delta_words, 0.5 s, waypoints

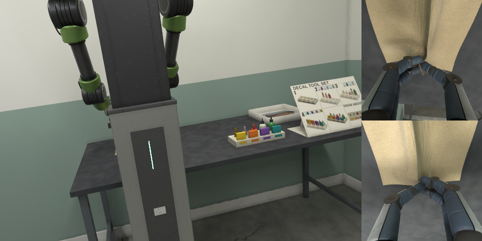R -240 489 1605, -1 100 2, -25 -2 97, 0, tips 0 -1 141, 12 6 145, -12 3 143. L -438 489 1553, 0 100 2, 25 2 -97, 0, tips 0 6 141, 12 -7 145, -12 -7 144. Base. Camera 1331, -3 25 97, 99 12 0

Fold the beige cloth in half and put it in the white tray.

R up 26 near 1 tipaway 8 tipleft 2t500515491i500484492m500489494 L up 26 near 1 tipaway 8 tipleft 2t500484491i500516492m500514493 B500500500
